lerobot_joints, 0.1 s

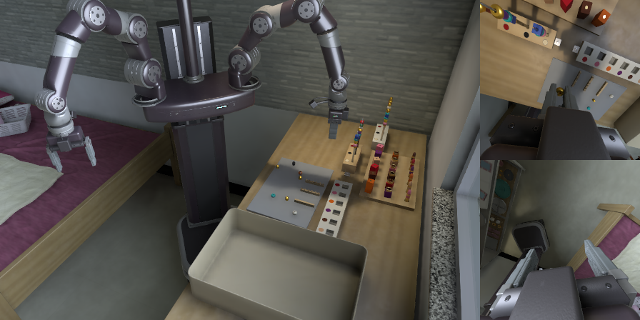R joints 46 6 44 91 0 39 -46, 309 -446 301, 0 0 -100, 0 -100 0, 94. L joints 53 31 26 102 1 21 5, 279 479 207, 0 0 -100, 86 -50 1, 16. Torso joints 816. Base. Camera 1321 -139 951, -79 18 -59, 26 97 -4
{"right_j1.pos": 46.1, "right_j2.pos": 6.1, "right_j3.pos": 43.9, "right_j4.pos": 91.1, "right_j5.pos": 0.0, "right_j6.pos": 39.1, "right_j7.pos": -46.1, "right_grip.pos": 100, "left_j1.pos": 53.4, "left_j2.pos": 31.5, "left_j3.pos": 25.8, "left_j4.pos": 102.1, "left_j5.pos": 1.2, "left_j6.pos": 20.6, "left_j7.pos": 5.4, "left_grip.pos": 17, "t1.pos": 816.4, "forward.pos": 0.0, "left.pos": 0.0, "turn_left.pos": 0.0}

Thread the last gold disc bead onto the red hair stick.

{"right_j1.pos": 46.1, "right_j2.pos": 6.1, "right_j3.pos": 43.9, "right_j4.pos": 91.1, "right_j5.pos": 0.0, "right_j6.pos": 39.0, "right_j7.pos": -46.0, "right_grip.pos": 100, "left_j1.pos": 60.0, "left_j2.pos": 32.4, "left_j3.pos": 22.4, "left_j4.pos": 97.8, "left_j5.pos": -0.3, "left_j6.pos": 27.6, "left_j7.pos": -7.3, "left_grip.pos": 0, "t1.pos": 816.3, "forward.pos": 0.0, "left.pos": 0.0, "turn_left.pos": 0.0}
